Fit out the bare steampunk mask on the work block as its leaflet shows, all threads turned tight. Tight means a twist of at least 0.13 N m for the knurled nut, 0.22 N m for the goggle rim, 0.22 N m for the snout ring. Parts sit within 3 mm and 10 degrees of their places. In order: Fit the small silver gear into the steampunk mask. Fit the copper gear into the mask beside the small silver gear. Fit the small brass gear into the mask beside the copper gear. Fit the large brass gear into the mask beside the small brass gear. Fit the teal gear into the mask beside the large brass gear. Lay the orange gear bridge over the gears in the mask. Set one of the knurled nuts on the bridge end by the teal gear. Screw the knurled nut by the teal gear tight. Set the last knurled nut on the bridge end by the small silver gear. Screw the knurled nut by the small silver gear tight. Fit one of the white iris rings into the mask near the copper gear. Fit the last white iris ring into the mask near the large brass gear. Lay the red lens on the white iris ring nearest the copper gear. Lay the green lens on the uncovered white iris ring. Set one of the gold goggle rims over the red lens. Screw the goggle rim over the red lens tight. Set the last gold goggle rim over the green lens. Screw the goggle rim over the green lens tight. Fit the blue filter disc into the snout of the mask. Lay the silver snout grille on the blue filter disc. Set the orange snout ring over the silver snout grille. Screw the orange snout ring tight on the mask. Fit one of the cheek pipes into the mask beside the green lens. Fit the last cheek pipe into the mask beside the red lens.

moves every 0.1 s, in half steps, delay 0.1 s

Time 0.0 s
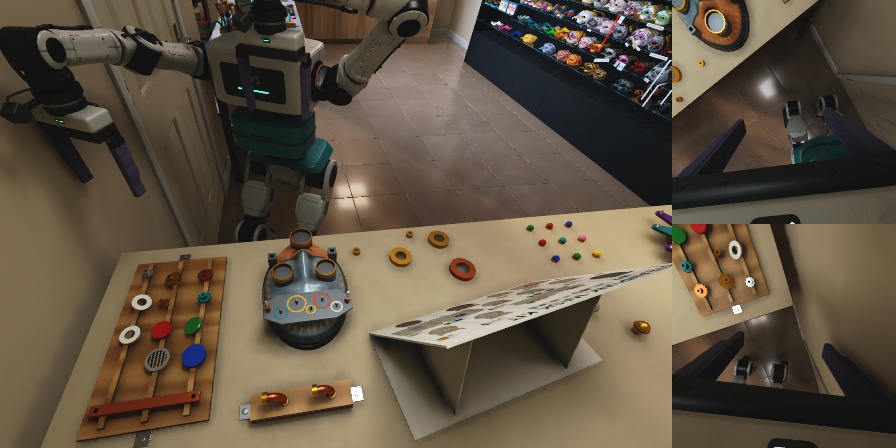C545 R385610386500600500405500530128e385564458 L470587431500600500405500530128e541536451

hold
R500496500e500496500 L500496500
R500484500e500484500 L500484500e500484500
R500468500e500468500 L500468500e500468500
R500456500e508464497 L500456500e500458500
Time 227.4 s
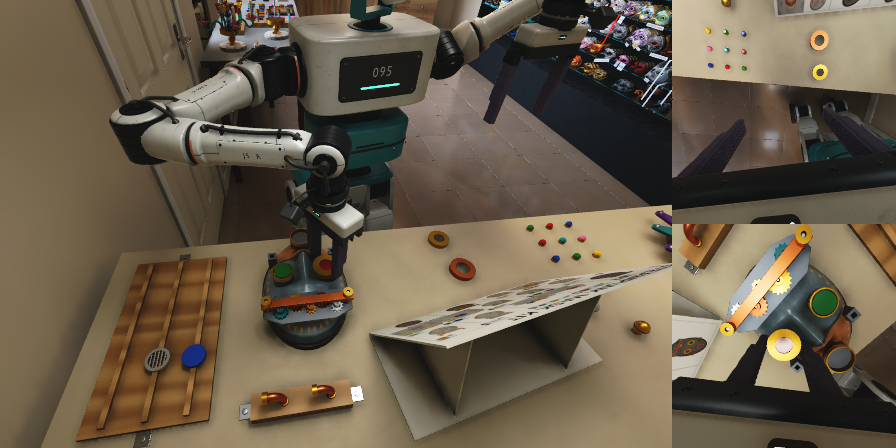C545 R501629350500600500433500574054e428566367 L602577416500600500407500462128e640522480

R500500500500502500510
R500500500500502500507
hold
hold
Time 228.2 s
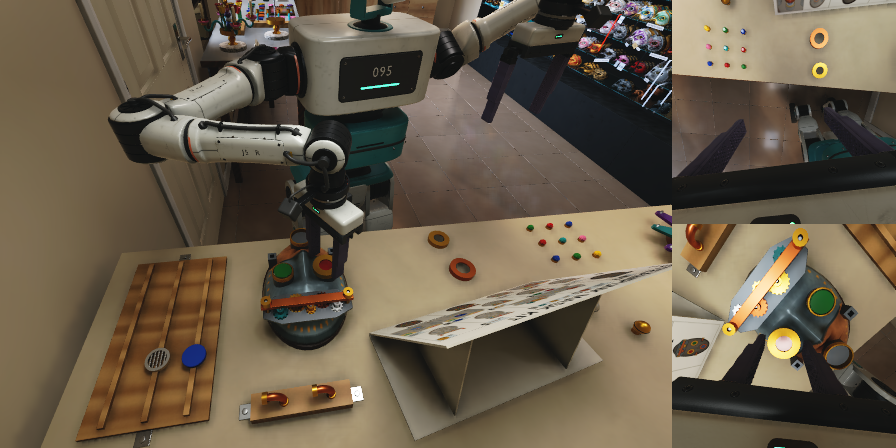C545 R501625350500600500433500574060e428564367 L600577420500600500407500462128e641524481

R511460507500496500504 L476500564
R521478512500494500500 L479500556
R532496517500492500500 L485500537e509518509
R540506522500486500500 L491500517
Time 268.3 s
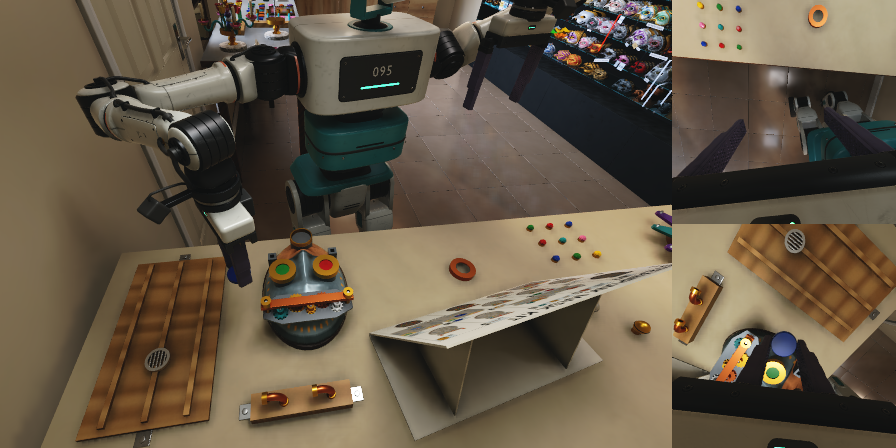C545 R463618339499600500437500578041e405566385 L596577432500600500407500462128e644528487

R532502543500478500500e500492500 Le500502500
R543504558500468500500
R555506569500462500500
R559508577502460500500
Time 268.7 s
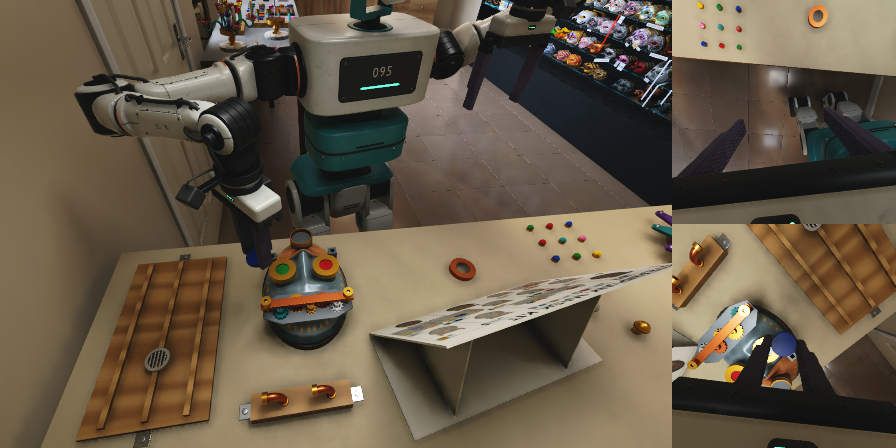C545 R471619350500600499422500562041e406565384 L596577432500600500407500462128e644528487

R559510579502460500500
R555516571502470498500
R546522560502482498500
R530526539
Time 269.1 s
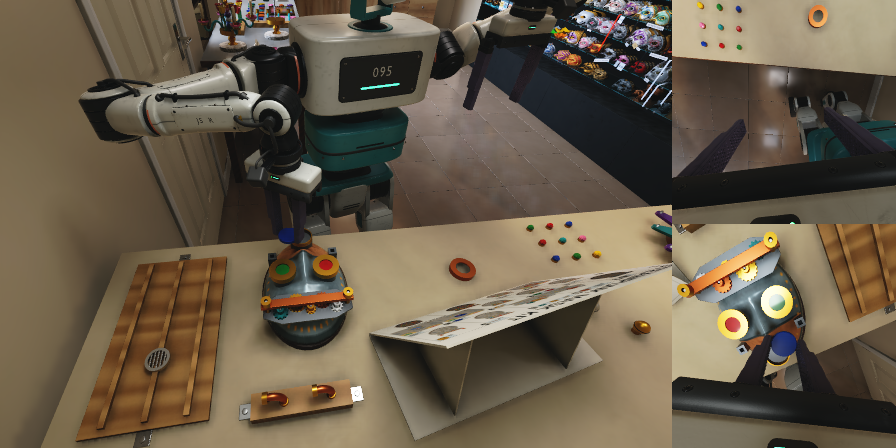C545 R483622367500600499408500540041e411566379 L596577432500600500407500462128e644528487

R514526519502498500500
R505518506
R500506500
hold
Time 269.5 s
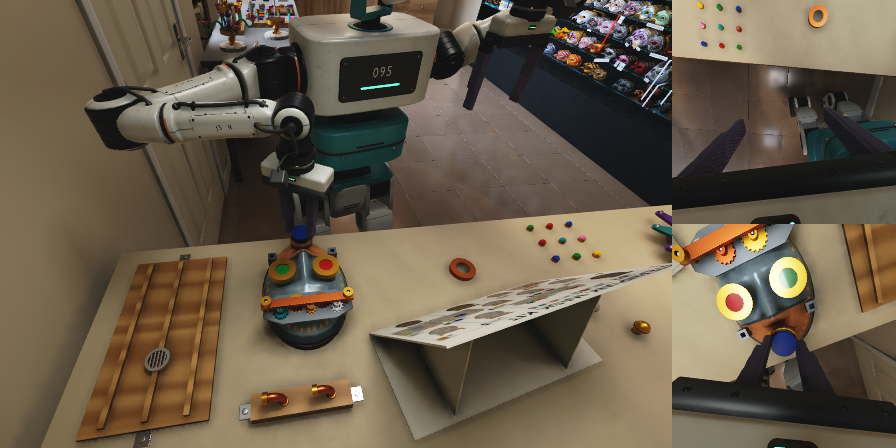C545 R486626371500600500407500538041e412567378 L596577432500600500407500462128e644528487

hold
R500500500
R500502500
R500504500
R500506500
R500506500
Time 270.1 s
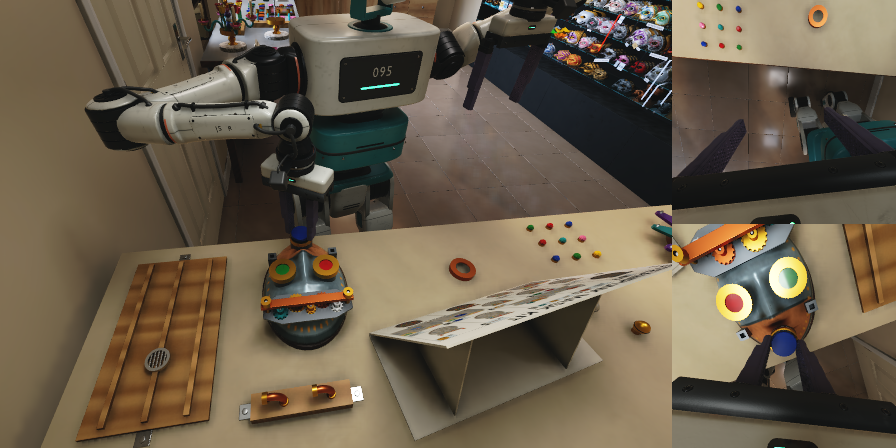C545 R486627371500600500408500538041e412567378 L596577432500600500407500462128e644528487

R500506500
R500506500
hold
hold
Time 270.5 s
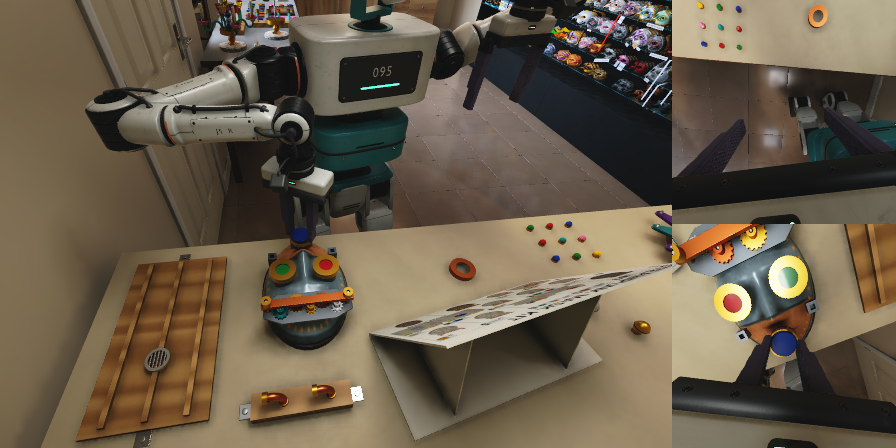C545 R486628371500600500408500538041e412568378 L596577432500600500407500462128e644528487

hold
R500500500500500500510
R500500500500500500507
hold
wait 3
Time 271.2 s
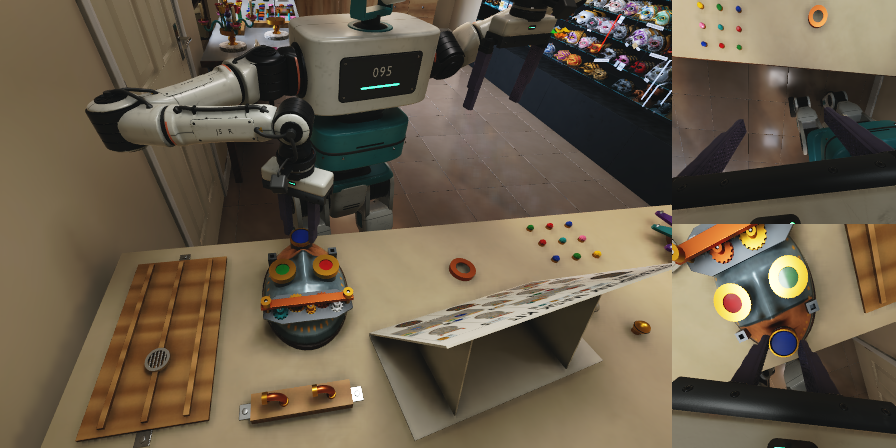C545 R486628371500600500408500538048e412568378 L596577432500600500407500462128e644528487

R500490498
R496476496
R482470484500494500504
R463476463500484500500
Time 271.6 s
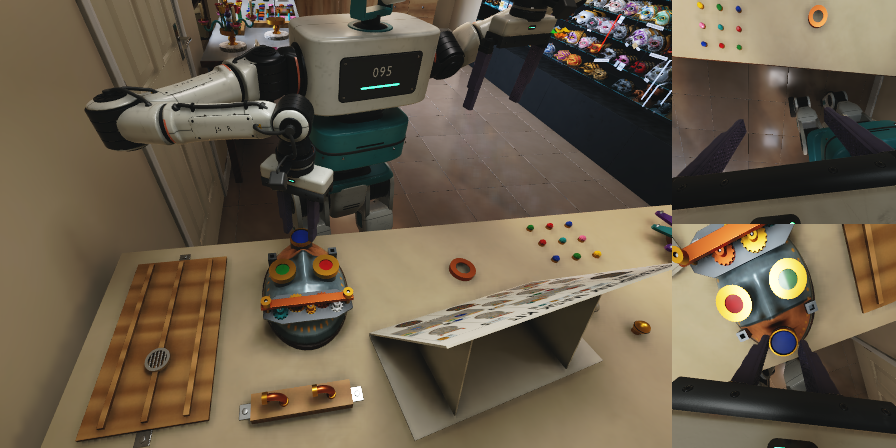C545 R486625370500600500407500537048e411566379 L596577432500600500407500462128e644528487

R447484445500466500500
R434494434500444500500
R427500428500428500500
R427504426498418500500
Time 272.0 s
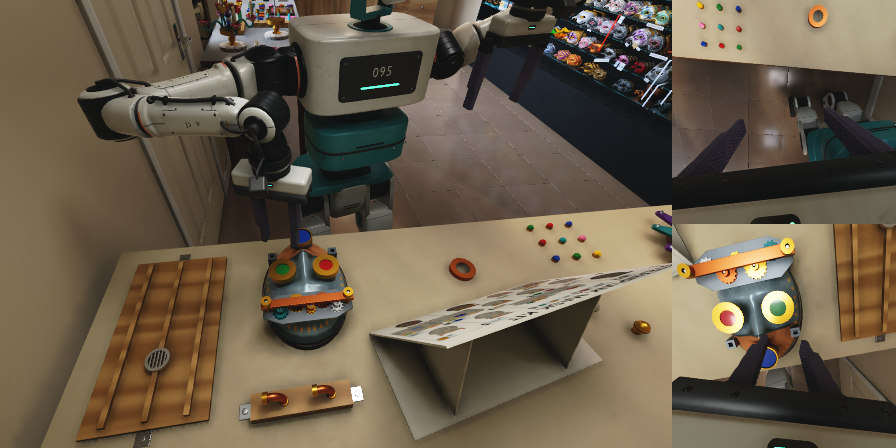C545 R473622357500600501400500506052e404566387 L596577432500600500407500462128e644528487

R429508428498414500500
R429514428498414502500
R429522428498414502500
R431530430498414500500e496498502
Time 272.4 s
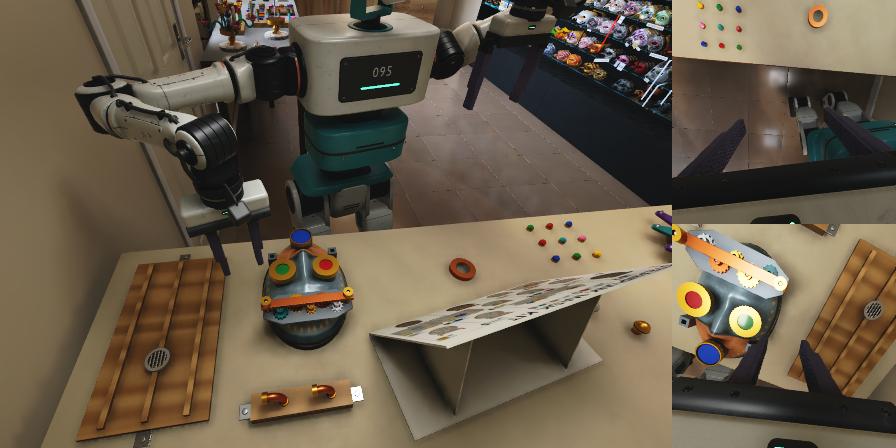C545 R457624341500600501417501444052e401567390 L596577432500600500407500462128e644528487

R432534432498414500500e500500498
R431534430498414500500e505502491
R433536430498414502500
R435534430496416500500
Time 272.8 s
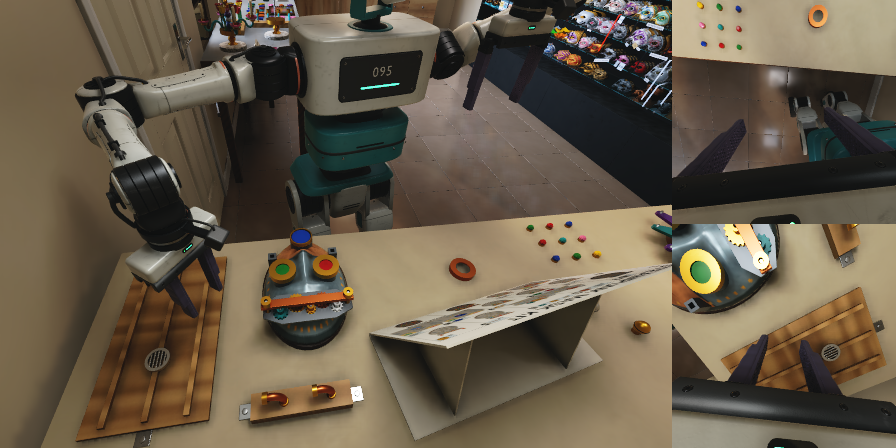C545 R441631326501600501468501405052e403567388 L596577432500600500407500462128e644528487

R438536433498430500500
R442536439498450502500
R456534454496470502500
R475530472
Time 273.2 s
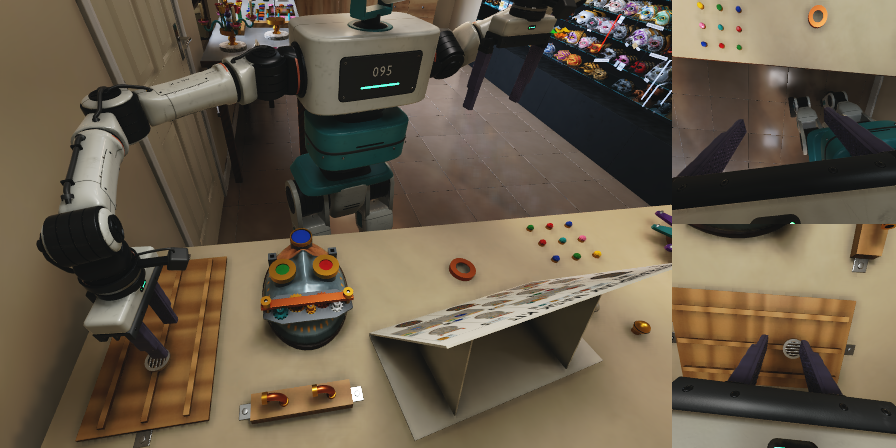C545 R428639312500600501514501401052e407570383 L596577432500600500407500462128e644528487

R491520485498496500500
R497510494
hold
hold
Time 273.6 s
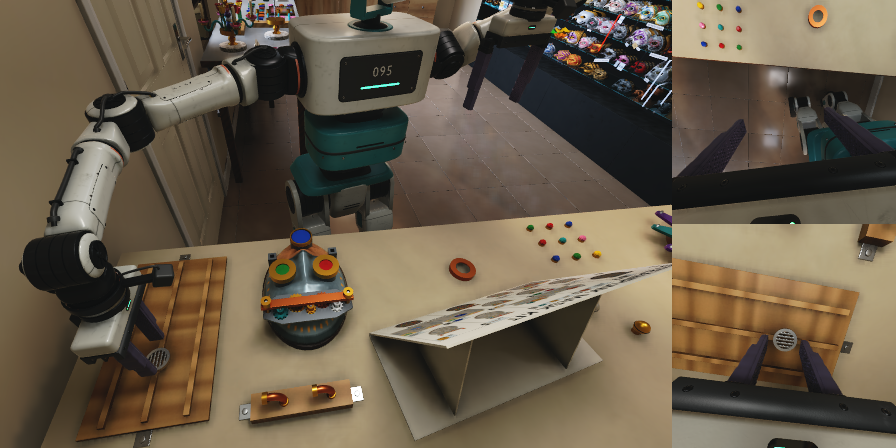C545 R425643309500600500518500402052e408571382 L596577432500600500407500462128e644528487

hold
R502510498
R502520498
R502522500
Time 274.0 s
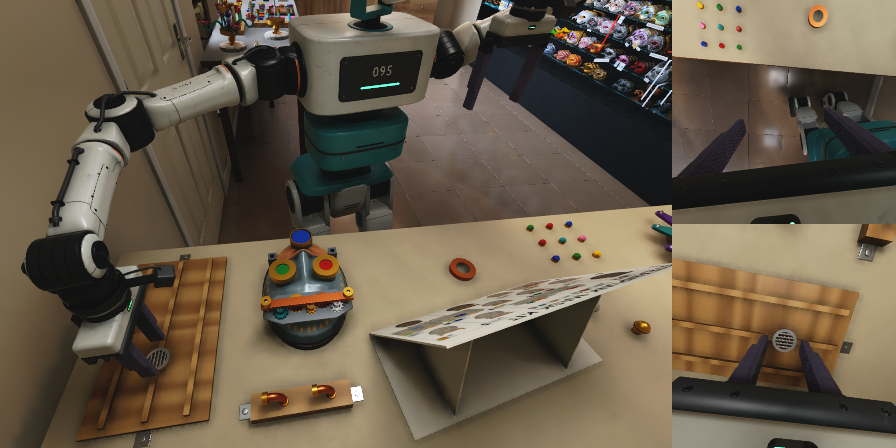C545 R426644309500600500517500402052e408571382 L596577432500600500407500462128e644528487

R502516500
R502510500
hold
hold
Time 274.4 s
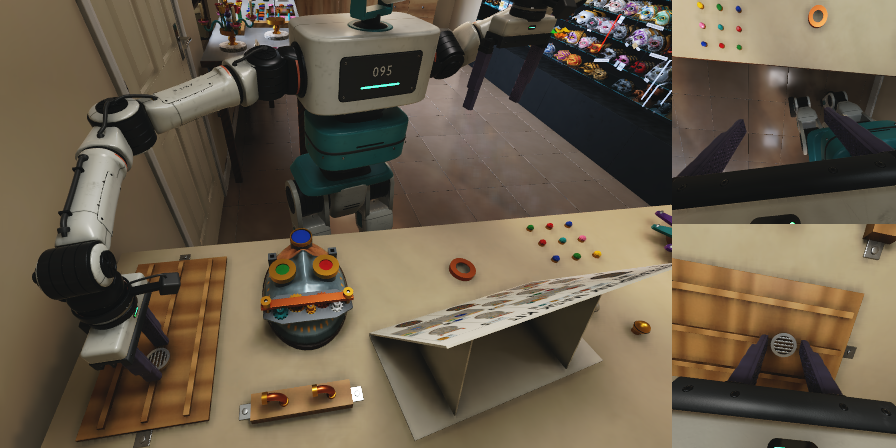C545 R426647309500600500517500402052e409572382 L596577432500600500407500462128e644528487

R498498500500500500485
hold
R500500498
hold
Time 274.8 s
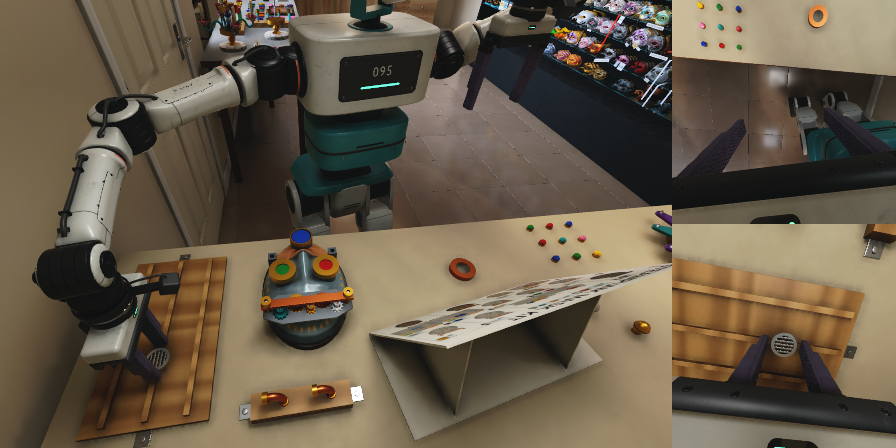C545 R426647309500600500517500402052e409572382 L596577432500600500407500462128e644528487

hold
hold
hold
hold
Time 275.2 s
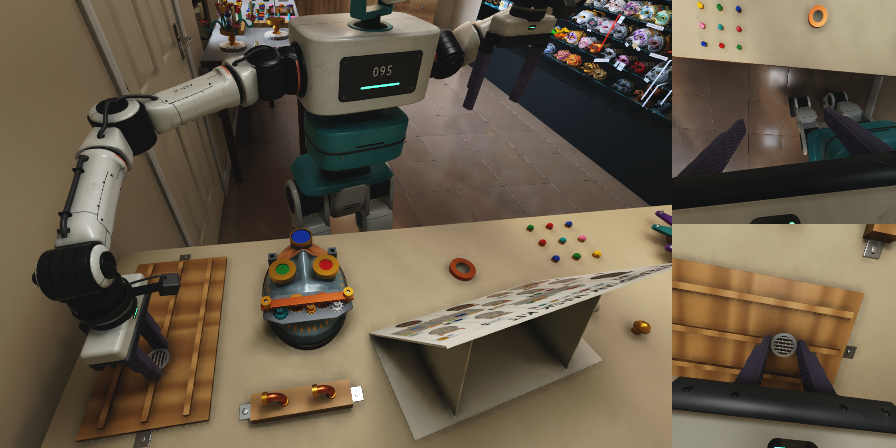C545 R426647309500600500517500402041e409572381 L596577432500600500407500462128e644528487

hold
R500500500500500500493
R500500500500500500504
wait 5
R500480502
R505462506
R520452520
R537452537
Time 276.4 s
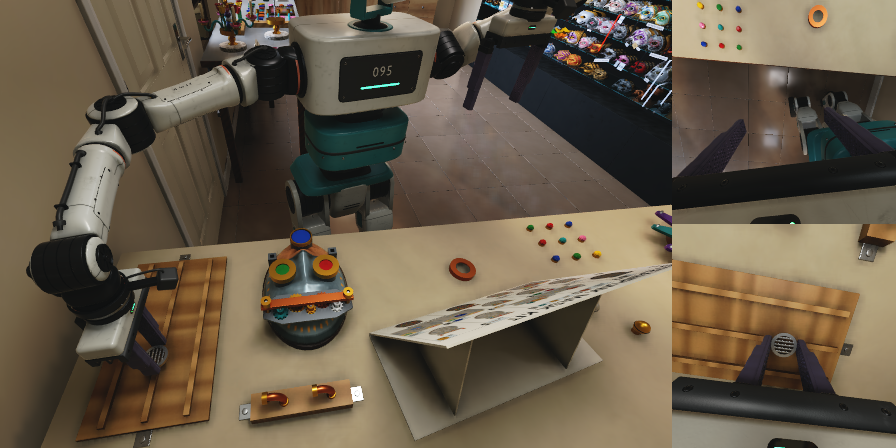C545 R427642310500600500517500402041e407570383 L596577432500600500407500462128e644528487

R553456553
R564462566
R569466572
R571466572
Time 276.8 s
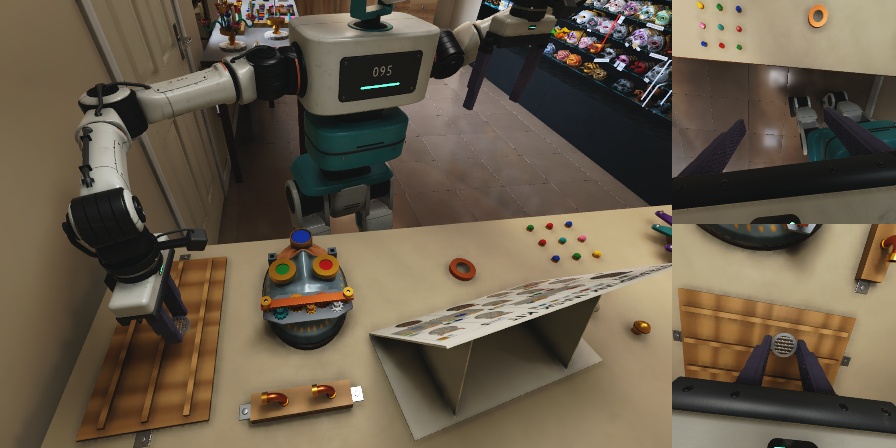C545 R439632323500600499517499402041e402568389 L596577432500600500407500462128e644528487

R571466572502502500500
R573466572e498488502 Le500502500
R573470572
R573474574
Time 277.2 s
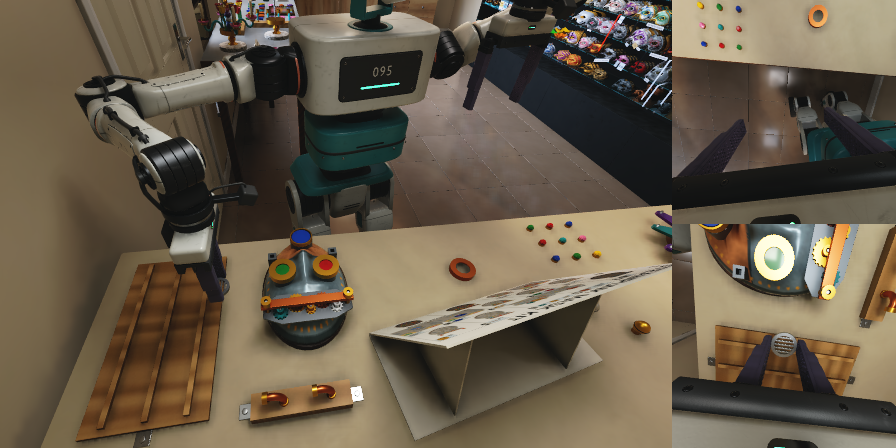C545 R455625338499600499517499401041e401566390 L596577432500600500407500462128e644528487

R573482576
R575490575
R577496575502502498500
R575500573
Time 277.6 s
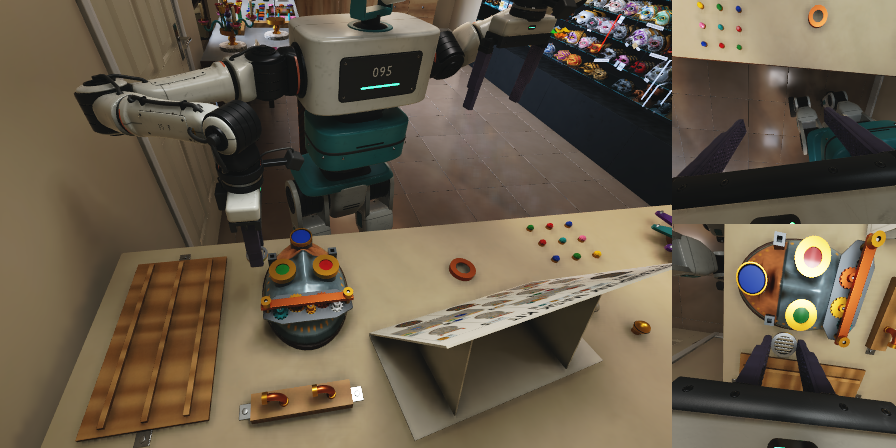C545 R471621355499600499516499401041e405566386 L596577432500600500407500462128e644528487

R568506568e533498461
R560514561e535498463
R540524541e524502476
R520528518
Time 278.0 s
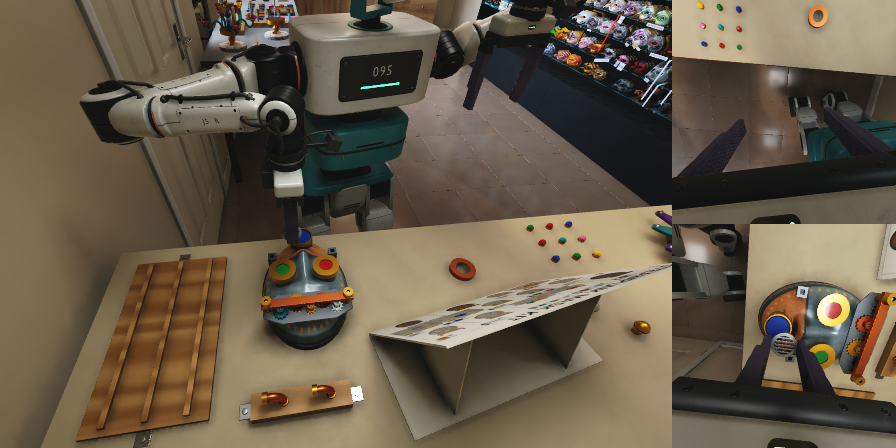C545 R485623369499600499516499401041e412566378 L596577432500600500407500462128e644528487

R507518505
hold
hold
hold
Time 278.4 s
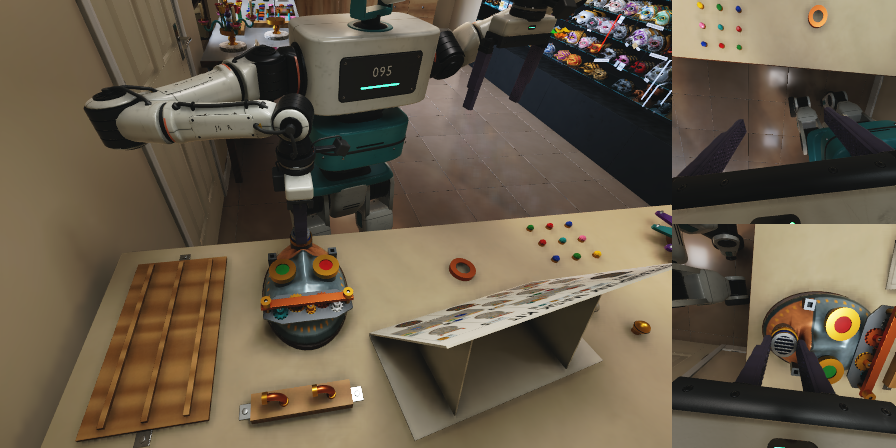C545 R486627370500600500516500401041e412567378 L596577432500600500407500462128e644528487

R500500500
R500502500
R502506500
R502508500
R500506500
hold
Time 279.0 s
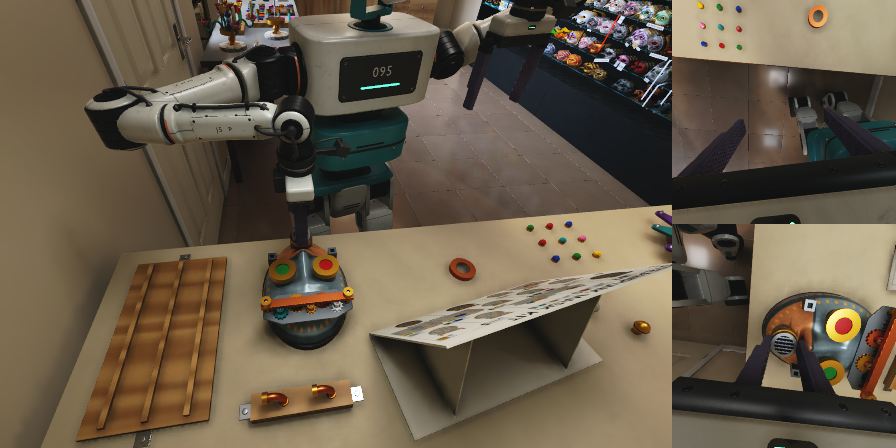C545 R487628370500600500516500401041e412567378 L596577432500600500407500462128e644528487

hold
hold
R500500500500500500510
R500500500500500500507
hold
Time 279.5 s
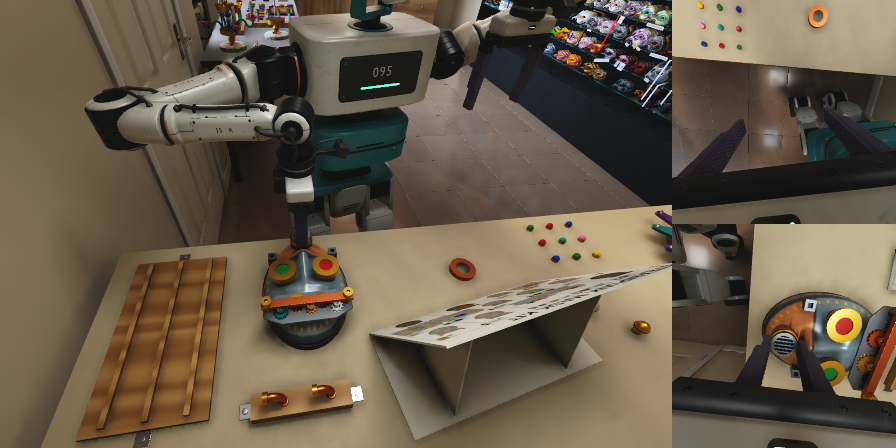C545 R487628371500600500516500401051e412567378 L596577432500600500407500462128e644528487

hold
R502492500
R506478499
R524470500500502500522
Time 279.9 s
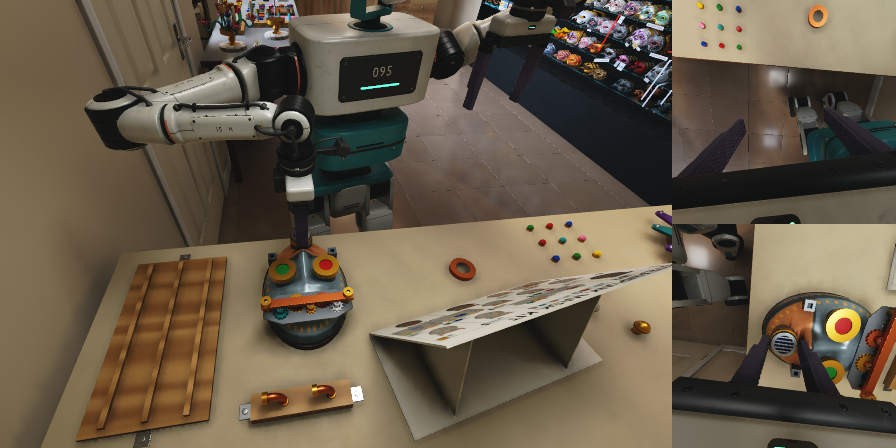C545 R487626371500600500516500401048e413566377 L596577432500600500407500462128e644528487

R554474499500504500500
R578484497502508500500
R594494495502514500500
R600502495500518500500
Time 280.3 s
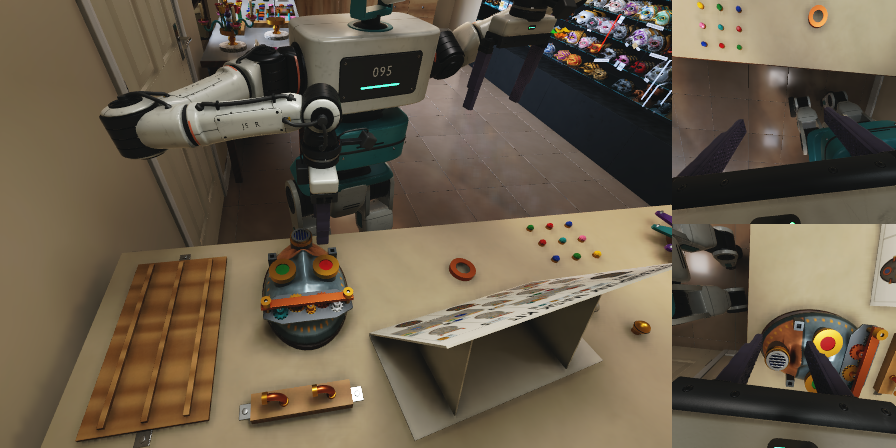C545 R503622370500600501509501400070e429565366 L596577432500600500407500462128e644528487

R600506497498522500500e599496459
R600510497500524500500e600492469
R600516495500524498500
R600520495498522498500
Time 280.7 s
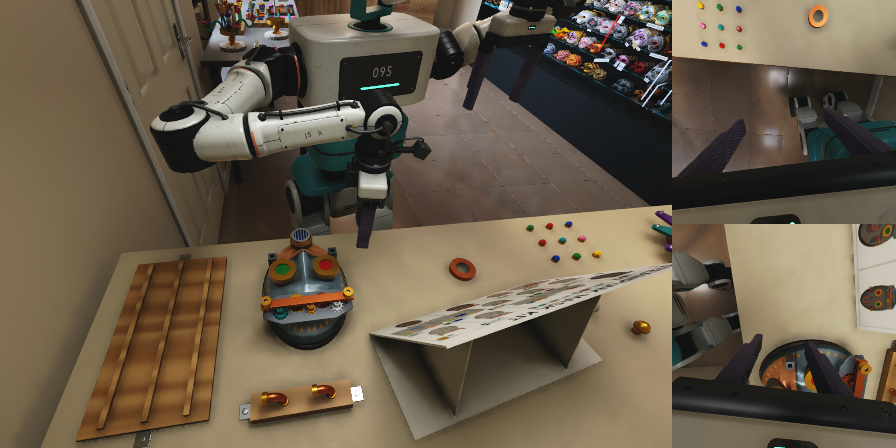C545 R525624369499600501491500400070e452565359 L596577432500600500407500462128e644528487

R598524495498522498500
R598528497500524498500
R596528497500524498500
R596528495500522498500
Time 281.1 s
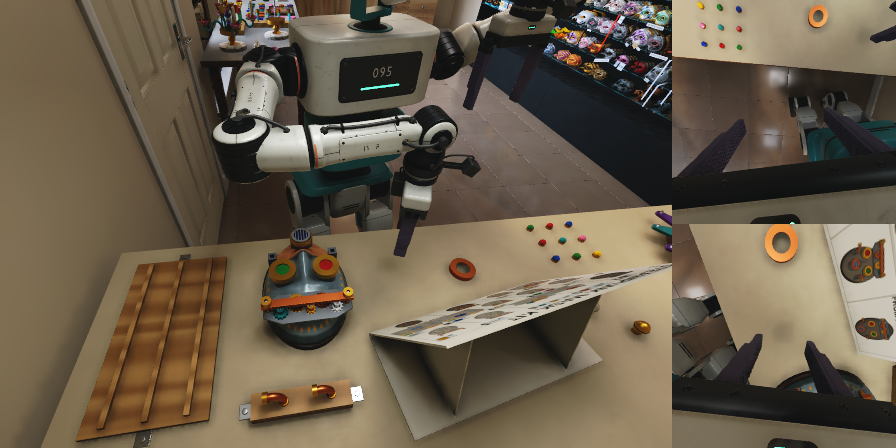C545 R547630368499600500473500404070e474567359 L596577432500600500407500462128e644528487

R598528495500522498500
R598528493498522498500
R598526493498520498500e589506532
R592530496500516498500e582506537
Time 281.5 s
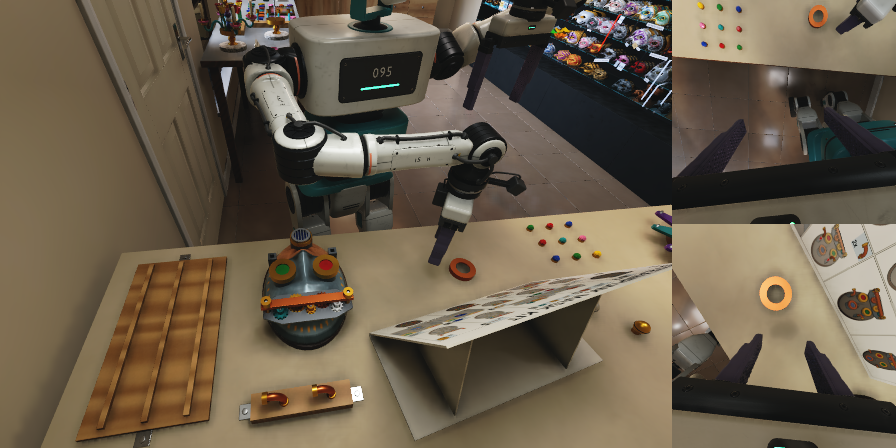C545 R569636367499600500458500409070e495570364 L596577432500600500407500462128e644528487

R584536496500512496500
R562538494
R534534495498502498500
R512526497
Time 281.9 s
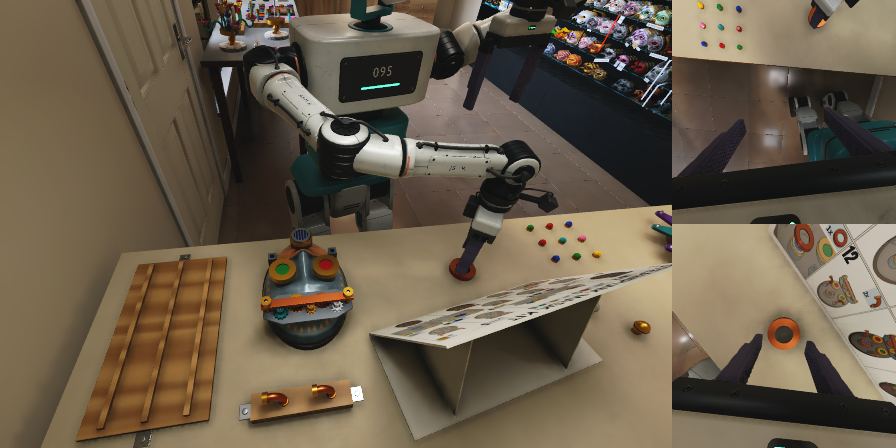C545 R583643367499600500452500412070e508573372 L596577432500600500407500462128e644528487

hold
hold
hold
R500512498
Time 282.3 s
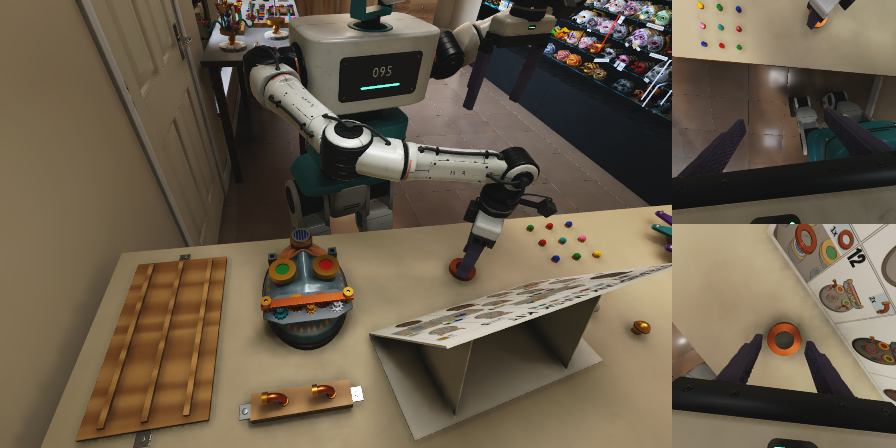C545 R583645367500600500452500412070e508574372 L596577432500600500407500462128e644528487

R502524498
R500526498
R500522500
R500514500
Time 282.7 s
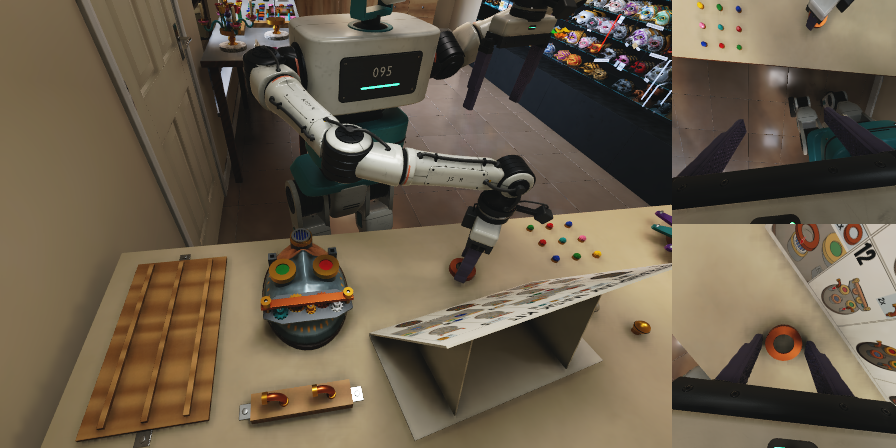C545 R583650366500600500452500412070e509577373 L596577432500600500407500462128e644528487

hold
hold
R500500500500502500485
hold
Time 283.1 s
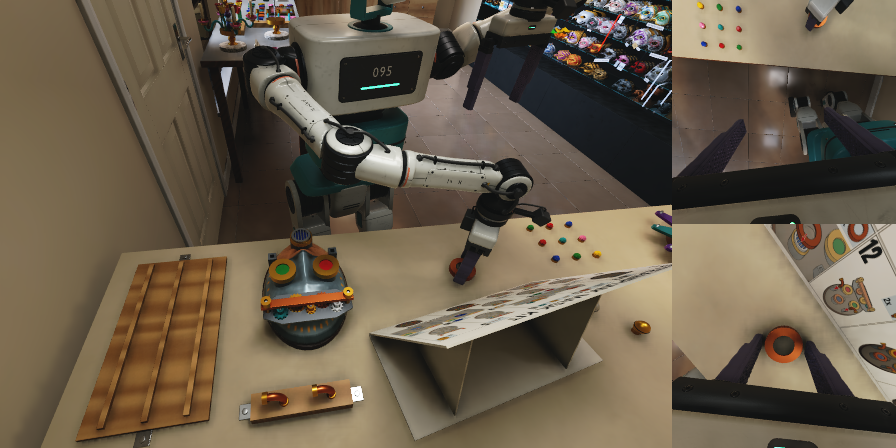C545 R583651367500600500452500412070e509577373 L596577432500600500407500462128e644528487

hold
hold
hold
hold
R500500500500500500493
R500500500500500500504
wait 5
R500478500
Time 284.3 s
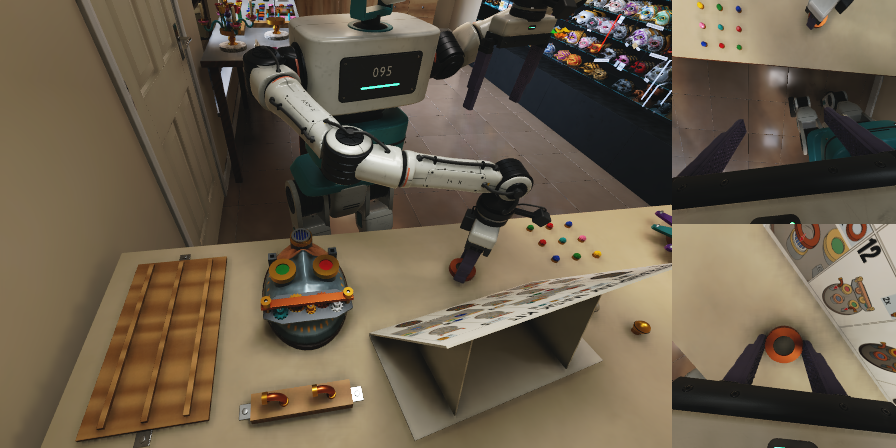C545 R583651367500600500452500412059e509577373 L596577432500600500407500462128e644528487

R498456500
R490446499
R476446500e474468480
R446452501500498500500e447470465
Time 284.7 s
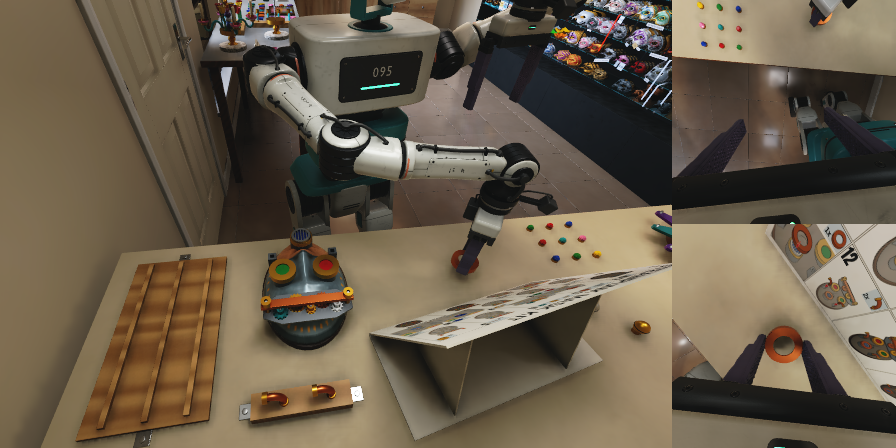C545 R581640366500600500452500412059e505572370 L596577432500600500407500462128e644528487

R416460504502496500500
R400468505502494500500
R396470505502492502500
R394472506502492504500
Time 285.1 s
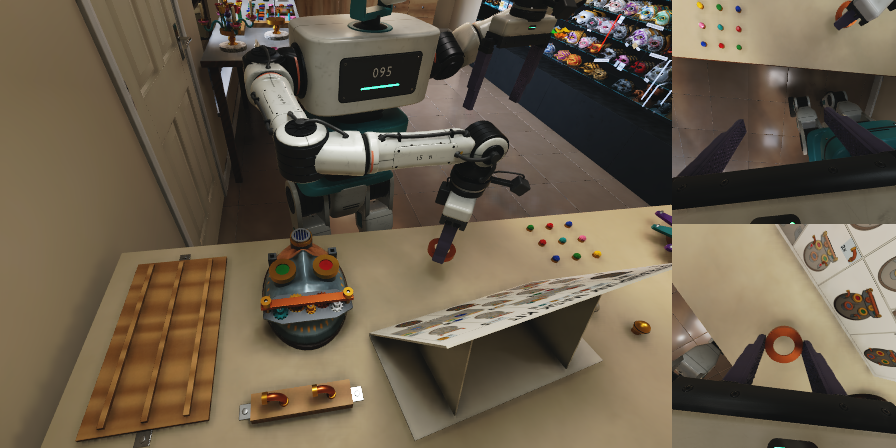C545 R560632367501600500456500410059e485569361 L596577432500600500407500462128e644528487

R394472504502492502500
R394472504500492502500e400482487
R394474506500492502500
R394474506502492502500
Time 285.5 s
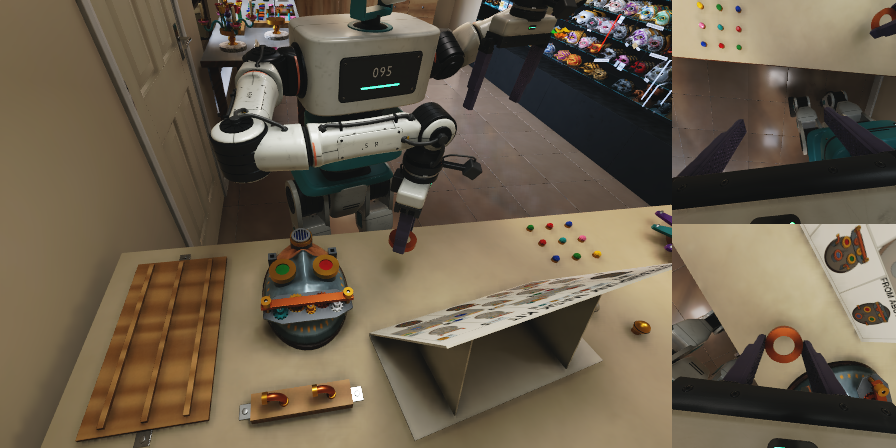C545 R537626368501600499461500408059e462566358 L596577432500600500407500462128e644528487

R394474504502492502500
R392478504502492502500
R392484504500492502500
R390492506500494502500
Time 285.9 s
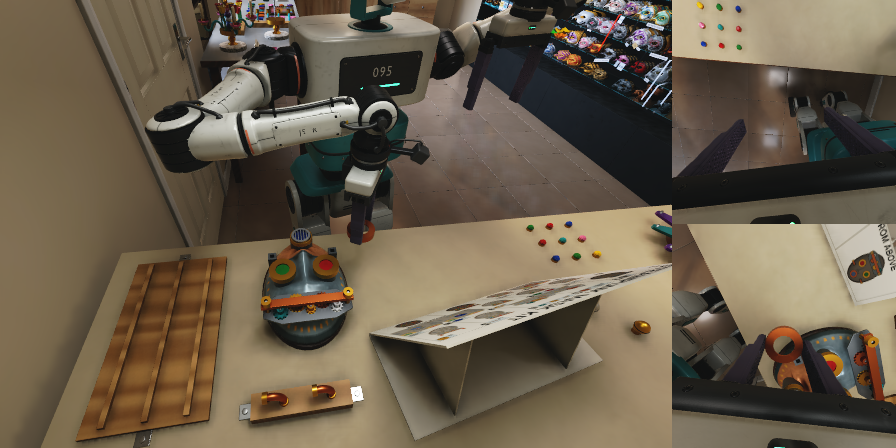C545 R513621369501600499467500406059e439565362 L596577432500600500407500462128e644528487

R392498506502494502500
R398504505502494502500
R410510502500496502500
R438518502
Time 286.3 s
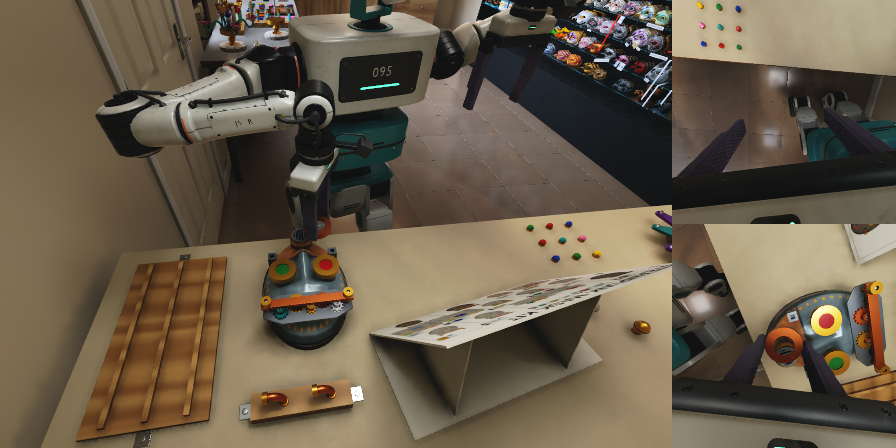C545 R491622370501600500470500404059e416566375 L596577432500600500407500462128e644528487

R466522501
R486516499
hold
hold
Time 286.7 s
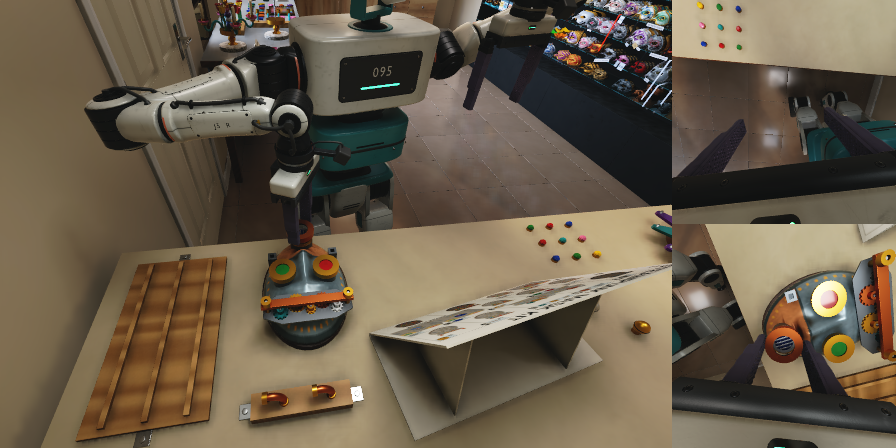C545 R486625370500600500471500404059e412567378 L596577432500600500407500462128e644528487

hold
R502500500
R502502500
R502506500
R502510500e502494498
R500510500
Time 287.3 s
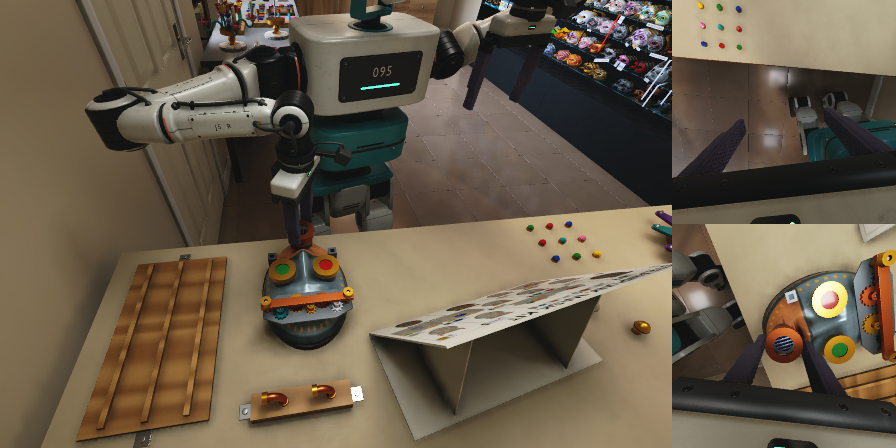C545 R487626371500600500471500404059e412567378 L596577432500600500407500462128e644528487

R500508500
R500506502
hold
hold
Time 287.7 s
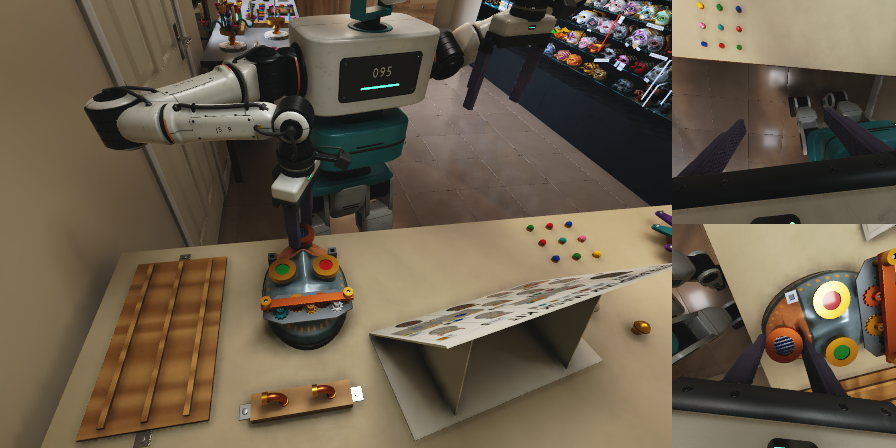C545 R487627370500600500471500404059e412567378 L596577432500600500407500462128e644528487

R500502500500530500500
R500502500500564500500
R500502500500588500500
R500500500500602500500
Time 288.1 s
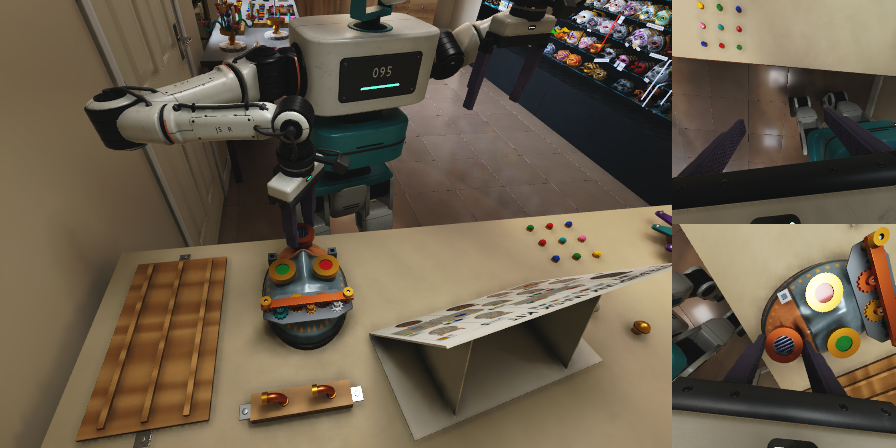C545 R487627370500600500442500419059e412567378 L596577432500600500407500462128e644528487

R500500500500608500500
R500500502500608500500
R502500502500608500500e502496498
R502500502502608500500
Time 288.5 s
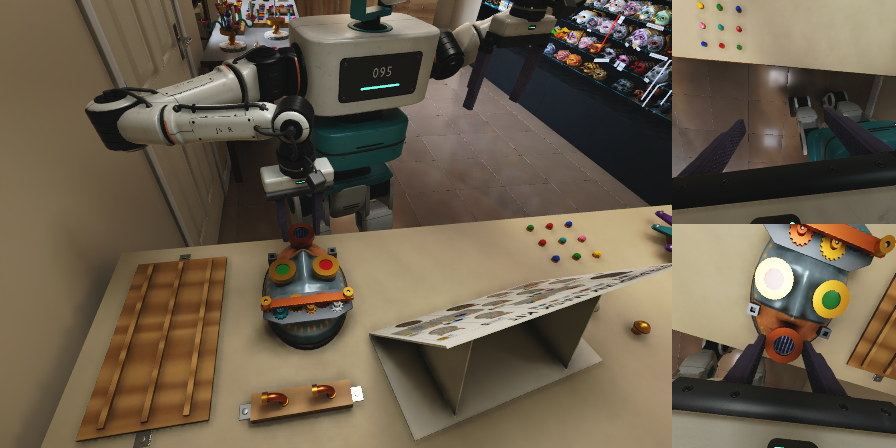C545 R486627370500600499401500488059e412567378 L596577432500600500407500462128e644528487

R502500502502608500500
R502500502500606500500
R502500502500594500500
R502500502502576500510e500494500 Le500500500
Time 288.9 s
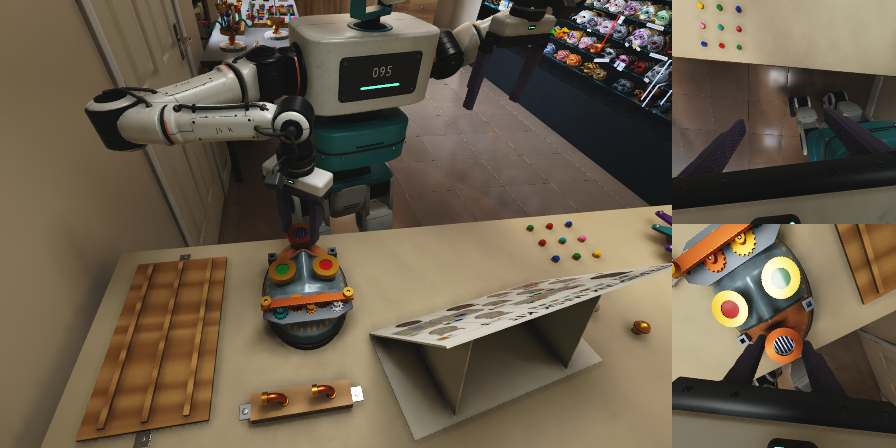C545 R486627370500600499423500563059e412567378 L596577432500600500407500462128e644528487

R502500502502542498507
R502500500500514500500
R500500500500502500500
R500500500500494500500
